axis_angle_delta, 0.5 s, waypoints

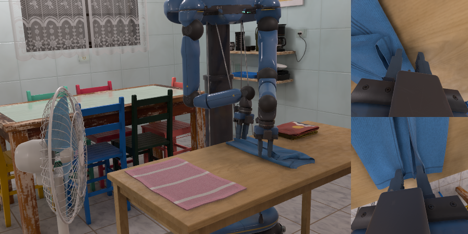R 303 -48 812, 4 -18 -98, 25 -95 18, 28. L 589 -70 811, -1 -4 -100, -30 -95 5, 30. Base. Camera 2006 -837 1348, -94 25 -22, 26 96 -4

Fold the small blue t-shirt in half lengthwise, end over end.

right position: 1.0 -4.0 3.5; rotation: 0.97 0.25 0.00 10.3
left position: -0.1 -0.3 4.0
base: 0.0 0.0 0.0
